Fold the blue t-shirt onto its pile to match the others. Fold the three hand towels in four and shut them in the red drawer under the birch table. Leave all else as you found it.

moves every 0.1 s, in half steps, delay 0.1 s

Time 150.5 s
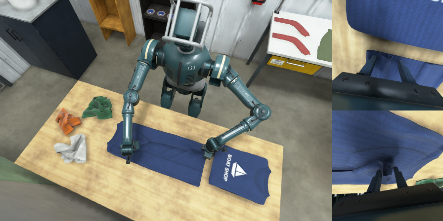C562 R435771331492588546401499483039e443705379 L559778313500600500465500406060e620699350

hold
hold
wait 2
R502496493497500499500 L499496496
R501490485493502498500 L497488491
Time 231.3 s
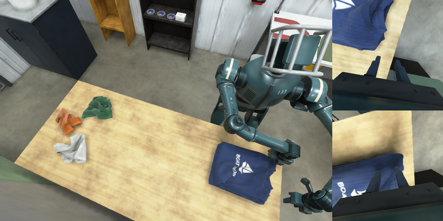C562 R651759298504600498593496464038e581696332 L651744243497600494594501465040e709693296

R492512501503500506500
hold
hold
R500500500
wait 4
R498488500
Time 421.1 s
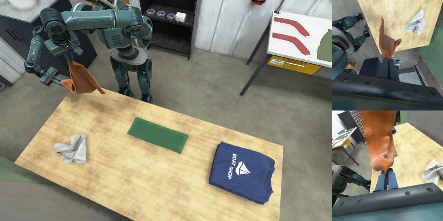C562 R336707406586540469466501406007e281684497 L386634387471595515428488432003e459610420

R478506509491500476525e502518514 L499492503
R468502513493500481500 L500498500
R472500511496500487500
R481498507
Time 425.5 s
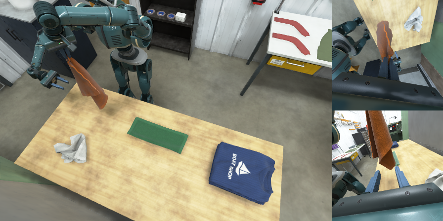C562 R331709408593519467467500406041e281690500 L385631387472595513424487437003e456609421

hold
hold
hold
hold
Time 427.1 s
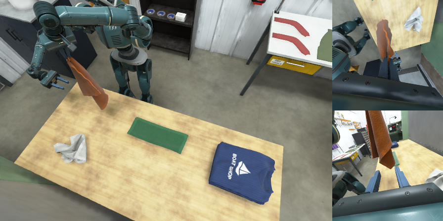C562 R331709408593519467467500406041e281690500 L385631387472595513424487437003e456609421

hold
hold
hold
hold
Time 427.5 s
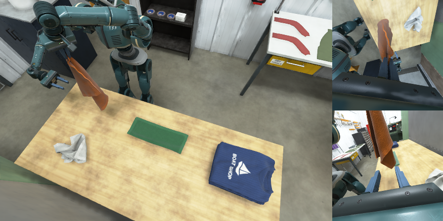C562 R331709408593519467467500406041e281690500 L385631387472595513424487437003e456609421

hold
hold
hold
hold
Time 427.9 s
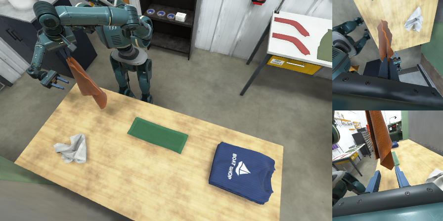C562 R331709408593519467467500406041e281690500 L385631387472595513424487437003e456609421

hold
hold
hold
hold
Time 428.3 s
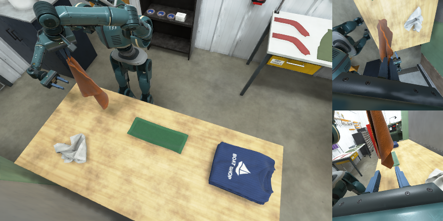C562 R331709408593519467467500406041e281690500 L385631387472595513424487437003e456609421

hold
hold
hold
hold
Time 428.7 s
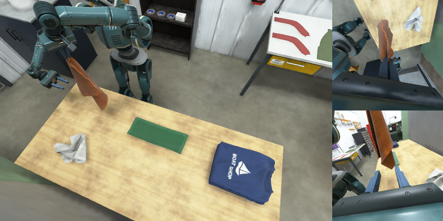C562 R331709408593519467467500406041e281690500 L385631387472595513424487437003e456609421

hold
hold
hold
hold
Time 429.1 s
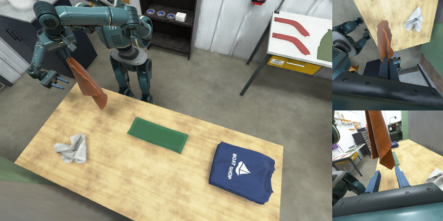C562 R331709408593519467467500406041e281690500 L385631387472595513424487437003e456609421

hold
hold
hold
hold
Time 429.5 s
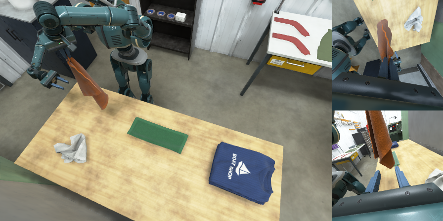C562 R331709408593519467467500406041e281690500 L385631387472595513424487437003e456609421

hold
hold
hold
hold
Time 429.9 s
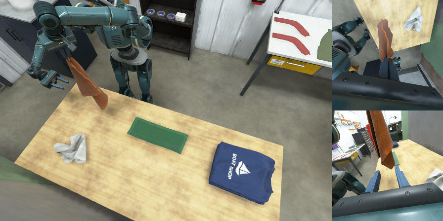C562 R331709408593519467467500406041e281690500 L385631387472595513424487437003e456609421

hold
hold
hold
hold
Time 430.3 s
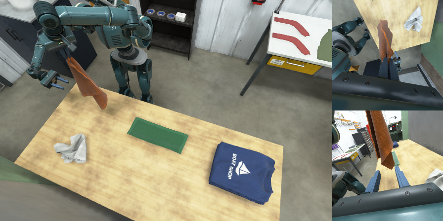C562 R331709408593519467467500406041e281690500 L385631387472595513424487437003e456609421

hold
hold
hold
hold
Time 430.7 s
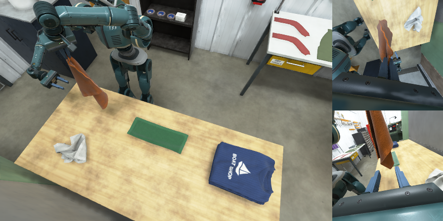C562 R331709408593519467467500406041e281690500 L385631387472595513424487437003e456609421

hold
hold
hold
hold
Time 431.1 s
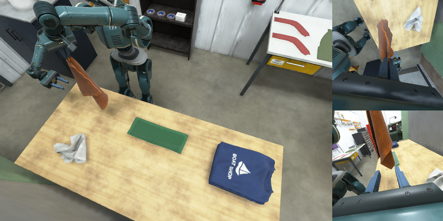C562 R331709408593519467467500406041e281690500 L385631387472595513424487437003e456609421

hold
hold
hold
hold
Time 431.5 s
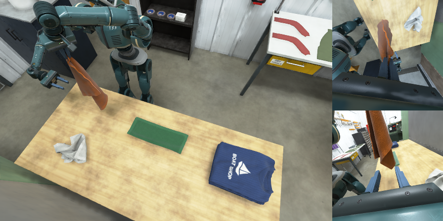C562 R331709408593519467467500406041e281690500 L385631387472595513424487437003e456609421

hold
hold
hold
hold
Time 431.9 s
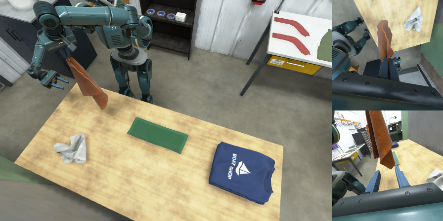C562 R331709408593519467467500406041e281690500 L385631387472595513424487437003e456609421

hold
hold
hold
hold
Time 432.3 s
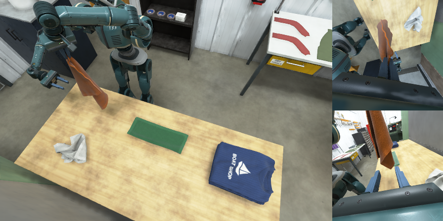C562 R331709408593519467467500406041e281690500 L385631387472595513424487437003e456609421

hold
hold
hold
hold
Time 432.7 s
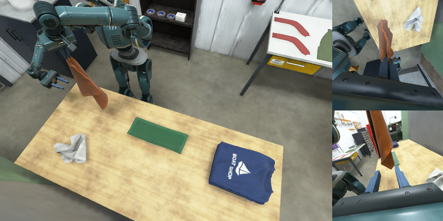C562 R331709408593519467467500406041e281690500 L385631387472595513424487437003e456609421

hold
hold
hold
hold
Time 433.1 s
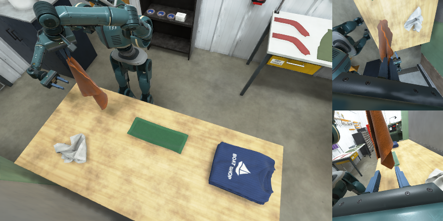C562 R331709408593519467467500406041e281690500 L385631387472595513424487437003e456609421

hold
hold
hold
hold
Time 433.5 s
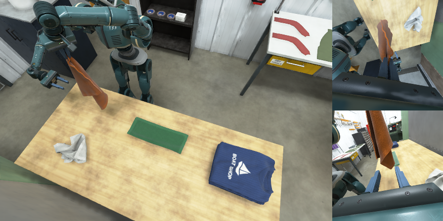C562 R331709408593519467467500406041e281690500 L385631387472595513424487437003e456609421

hold
hold
hold
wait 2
R509500505
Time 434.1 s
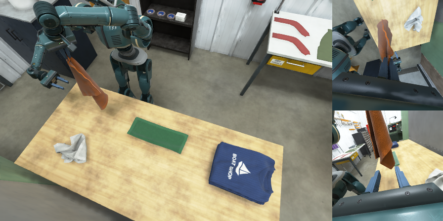C562 R331709408593519467467500406041e281690500 L385631387472595513424487437003e456609421

R520498510501500502497
R532496516
R543494519501500502500
R552496521502502504500
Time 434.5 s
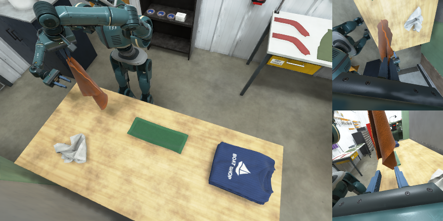C562 R336708410592520467467500406038e281689502 L385631387472595513424487437003e456609421

R559496521502502504497
R561498517500502504500
R562498513500502504500
R561498506502502504500
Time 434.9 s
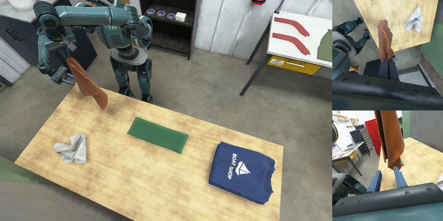C562 R349708414591524466465500406035e280688505 L385631387472595513424487437003e456609421

R558500501502502504497
R557504495
R558506492 L500500500
R554510492
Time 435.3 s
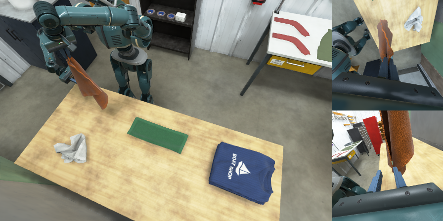C562 R361708414590526465464500407032e281689502 L385631387472595513424487437003e456609421

R547514491e509508469
R536514492e508506474
R523508493e506502480
R512504497
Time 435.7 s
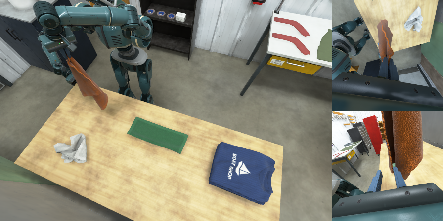C562 R370711412590526465464500407032e283691496 L385631387472595513424487437003e456609421

R504502498
hold
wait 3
R513504494500500500497
R526506490
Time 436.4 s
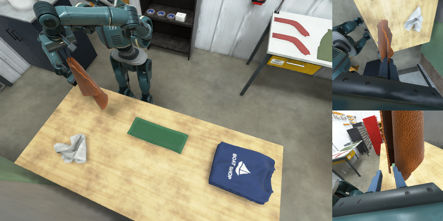C562 R371711412590526465464500407032e283691495 L385631387472595513424487437003e456610421

R532508487
R532510487500500500497
R532508487
R530508488
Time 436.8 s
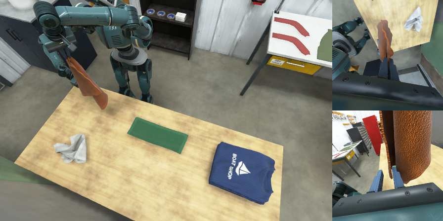C562 R377713409590526465464500407026e285693490 L385631387472595513424487437003e456610421

R516506492
R506502499
hold
hold
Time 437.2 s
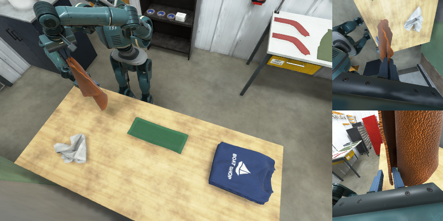C562 R381714407590526465464500407026e287694486 L385631387472595513424487437003e456609421

hold
hold
hold
hold
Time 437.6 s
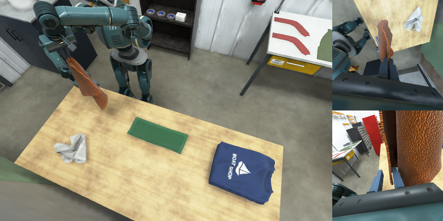C562 R381714408590526465464500407026e287694486 L385631387472595513424487437003e456610421

hold
hold
hold
hold
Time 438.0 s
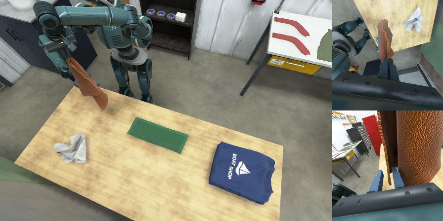C562 R381714408590526465464500407026e287694486 L385631387472595513424487437003e456610421

hold
hold
hold
hold
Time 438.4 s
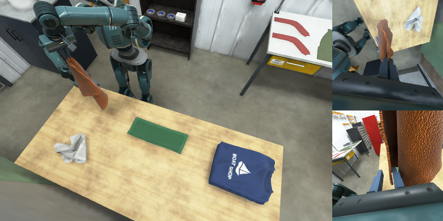C562 R381714408590526465464500407026e287694486 L385631387472595513424487437003e456610421

hold
hold
hold
hold
